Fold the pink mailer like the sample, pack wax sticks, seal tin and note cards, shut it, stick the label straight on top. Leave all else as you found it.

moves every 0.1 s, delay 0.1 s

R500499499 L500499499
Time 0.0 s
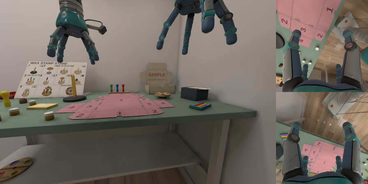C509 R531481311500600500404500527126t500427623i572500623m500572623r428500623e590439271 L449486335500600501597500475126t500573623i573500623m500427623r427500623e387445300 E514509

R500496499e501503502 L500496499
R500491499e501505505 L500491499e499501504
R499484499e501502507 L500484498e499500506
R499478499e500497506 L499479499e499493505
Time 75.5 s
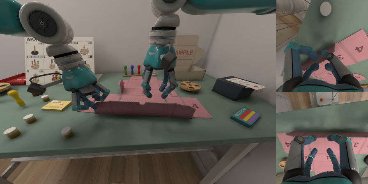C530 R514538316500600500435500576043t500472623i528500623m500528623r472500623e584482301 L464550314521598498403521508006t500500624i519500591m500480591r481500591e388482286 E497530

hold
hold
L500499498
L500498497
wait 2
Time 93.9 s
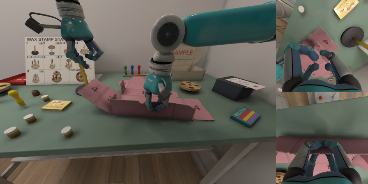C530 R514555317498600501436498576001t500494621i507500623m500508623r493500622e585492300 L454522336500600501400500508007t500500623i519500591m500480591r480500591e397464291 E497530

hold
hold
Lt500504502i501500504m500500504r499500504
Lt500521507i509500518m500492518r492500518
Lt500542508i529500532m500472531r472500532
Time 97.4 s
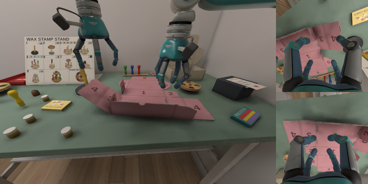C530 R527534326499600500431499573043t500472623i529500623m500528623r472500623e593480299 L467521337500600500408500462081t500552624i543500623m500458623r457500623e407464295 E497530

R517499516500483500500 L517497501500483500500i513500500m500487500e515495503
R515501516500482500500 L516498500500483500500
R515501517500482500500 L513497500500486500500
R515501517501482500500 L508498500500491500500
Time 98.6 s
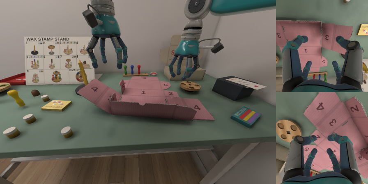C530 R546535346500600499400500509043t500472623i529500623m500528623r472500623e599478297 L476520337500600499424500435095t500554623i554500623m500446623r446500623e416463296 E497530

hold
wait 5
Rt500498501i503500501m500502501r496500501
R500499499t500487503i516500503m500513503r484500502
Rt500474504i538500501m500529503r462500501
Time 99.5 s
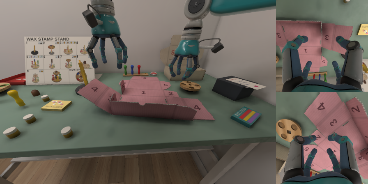C530 R546535346500600500400500508044t500471623i529500623m500529623r471500624e598478297 L476520337500600499424500435095t500554623i554500623m500446623r446500623e416463296 E497530

Rt500463500i557500489m500538500r444500489
Rt500471498i551500483m500532497r449500483 L500498498
Rt500481496
L500498499
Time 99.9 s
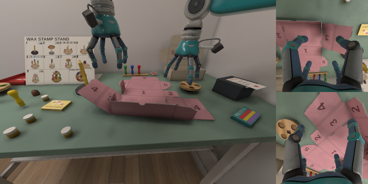C530 R546535346500600500400500508121t500433625i587500616m500567625r414500616e598478297 L476520337500600499424500435095t500554623i554500623m500446623r446500623e416463296 E497530

Ri506500495r494500496
Rr497500498
Rt500510500m500493500
Rt500512500m500489500
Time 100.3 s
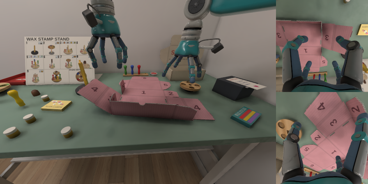C530 R546535346500600500400500508126t500428623i595500609m500572624r404500609e598478297 L476520337500600499424500435095t500554623i554500623m500446623r446500623e416463296 E497530

Rt500511499m500490499
Rt500508499m500491499
Rt500506500m500490500
Rt500505500m500489500
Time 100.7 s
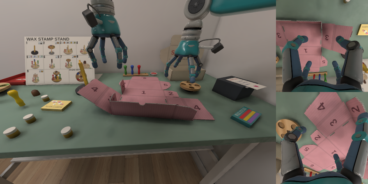C530 R546535346500600500400500508105t500441623i596500608m500560623r404500609e598478297 L476520337500600499424500435095t500554623i554500623m500446623r446500623e416463296 E497530

Rt500505500m500488500
Rt500506500m500489499
Rt500507500m500488495
Rt500508500m500488492
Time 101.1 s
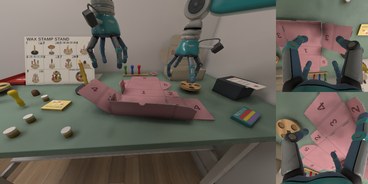C530 R546535346500600500400500508082t500449623i596500608m500545623r404500609e598478297 L476520337500600499424500435095t500554623i554500623m500446623r446500623e416463296 E497530

Rt500508499m500487489
Rt500507497m500489492
Rt500509494m500489496
Rt500511491m500490498
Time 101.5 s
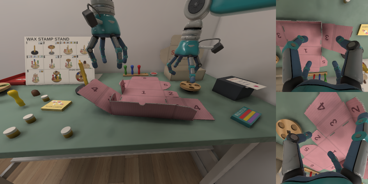C530 R546535346500600500400500508057t500459621i596500608m500529612r404500609e598478297 L476520337500600499424500435095t500554623i554500623m500446623r446500623e416463296 E497530

Rt500512491m500494499
Rt500510494m500495500
Rt500507497
Rt500505499m500498500
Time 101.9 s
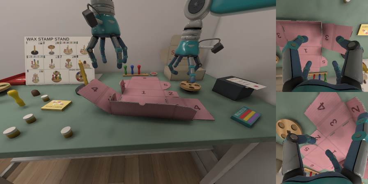C530 R546535346500600500400500508035t500473612i596500608m500521611r404500609e598478297 L476520337500600499424500435095t500554623i554500623m500446623r446500623e416463296 E497530

Rt500505500
Rt500505500
Rt500504499i499500501m500496498
Rt500502500i501500500m500499500
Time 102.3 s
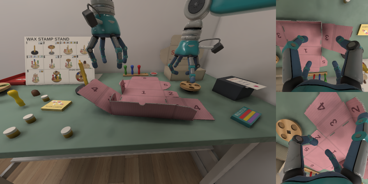C530 R546535346500600500400500508027t500479611i596500608m500520611r404500609e598478297 L476520337500600499424500435095t500554623i554500623m500446623r446500623e416463296 E497530

Rm500501500
Rm500502501
hold
R501503501 L505501499
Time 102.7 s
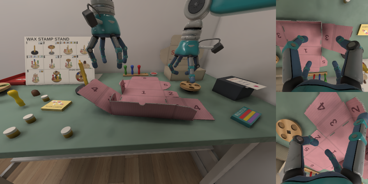C530 R546535346500600500400500508026t500480611i596500609m500520611r404500609e598478297 L476520337500600499424500435095t500554623i554500623m500446623r446500623e416463296 E497530

R504511504 L513505500
R507523507500501501500 L524510500
R510533512 L536515501501501500500
R510534512501501500500 L540521501
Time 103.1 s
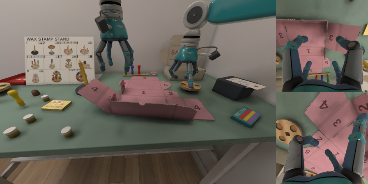C530 R548543349500600499400500509026t500480611i595500609m500520611r404500609e598481297 L483523337500600499424500435095t500554623i554500623m500446623r446500623e421464297 E497530

R508526509501501500500 L536526500501501500500
R505516505 L527532499
L518539498
R500500500 L512542498e518522498
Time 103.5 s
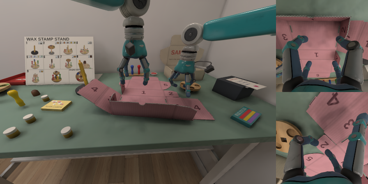C530 R551553353500600500400500510026t500480611i595500609m500520611r404500609e596488297 L497537338500600500423500437095t500554623i554500623m500446623r446500623e436472298 E497530

L509541498
L506536498
L503531498
L501523499
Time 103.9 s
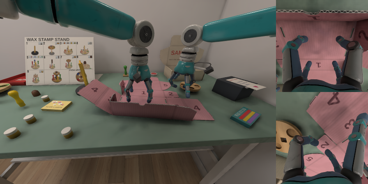C530 R551554353500600500400500510026t500480611i595500609m500520611r404500609e596488297 L501555337500600500423500437095t500554623i554500623m500446623r446500623e443483296 E497530

L500515499
L500508499
L500503499
hold
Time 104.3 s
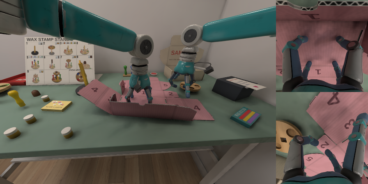C530 R551554353500600500400500510026t500480611i595500609m500520611r404500609e596488297 L501561337500600501423500437095t500554623i554500623m500446623r446500623e445488295 E497530

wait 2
L500499500
L500502500
L500505499
L500506498
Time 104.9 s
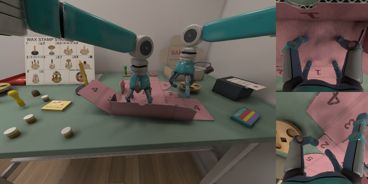C530 R551554353500600500400500510026t500480611i595500609m500520611r404500609e596488297 L501562338500600501423501437095t500554623i554500623m500446623r446500623e445489295 E497530

L500508498r499500500
L500510498
L500513498
L500515498
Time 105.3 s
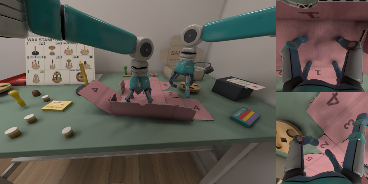C530 R551554353500600500400500510026t500480611i595500609m500520611r404500609e596488297 L501563338500600502423501436095t500554623i554500623m500446623r446500623e445489295 E497530

Lr499500501
hold
Li500500501
hold
Lr499500502
Ri504500495m500492502r497500497 L500516498i500500502
Rm500490499 L500517498t500500501m500499501
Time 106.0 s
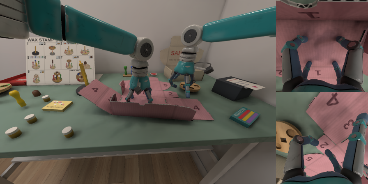C530 R551554353500600500400500510026t500480611i595500609m500520611r404500608e596489298 L501563338500600502423501436095t500554623i554500622m500446623r446500622e446490296 E497530

Rm500486491
R501500502500501500500i504500495m500486490 Lr498500502
Rm500487489
Rm500489488
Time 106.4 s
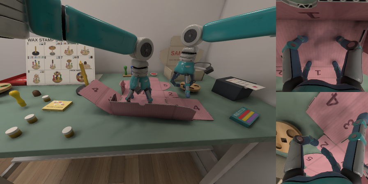C529 R551554353500600501401500511011t500480611i596500608m500505605r402500607e596488298 L501563338500600502423501436095t500554624i554500623m500446623r446500623e446490296 E497530

Rm500490488
Rm500491489
Rm500492491
Rm500492491
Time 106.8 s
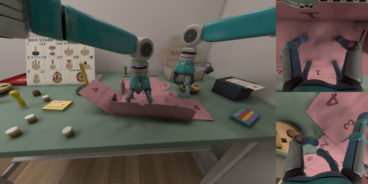C529 R551554353500600501401500511000t500480611i597500608m500493591r402500607e596488298 L501563338500600502423501436095t500554624i554500623m500446623r446500623e446490296 E497530

Rm500493491 Lt500501499
Rm500493491 Lr497500501
hold
hold
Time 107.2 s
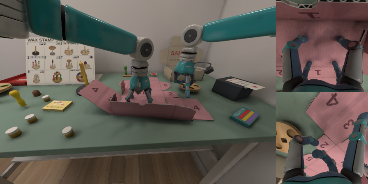C529 R551554353500600501401500511000t500480611i597500608m500484581r402500607e596488298 L501563338500600502423501436096t500555623i554500623m500446623r446500623e446490296 E497530

Lt500499500m500498500
R500501503
R500502505
R500502504 Lr497500501
hold
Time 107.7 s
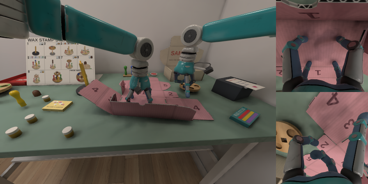C529 R551554354500600501401500511000t500480611i597500608m500483579r402500607e595489298 L501563338500600502423502436095t500554623i554500623m500446623r446500623e446490296 E497530

hold
R501508502 Lm500498499
R501517503
R500523503 Lr497500501
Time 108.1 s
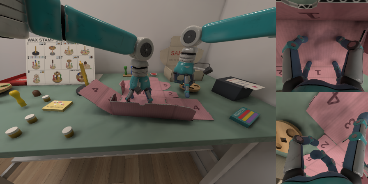C529 R551555354500600501401500511000t500480611i597500608m500483579r402500607e595489298 L501563338500600502423502436096t500554623i554500623m500445623r446500623e446490296 E497530

R500525503499501500500 Lm500501500r497500501
R500520502
R500512502500500500500 Li501500501
hold
